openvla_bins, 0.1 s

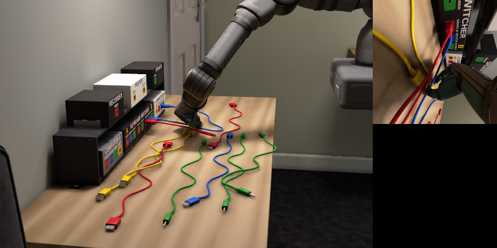R 24 3 1419, 43 57 70, -77 -18 62, 4, tips 12 28 105, 13 53 107, 5 36 62. Base. Camera 1165, -1 -96 -28

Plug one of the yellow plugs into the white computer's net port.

128 128 128 128 128 128 0 128 135 126 129 123 126 128 128 128 128 128 128
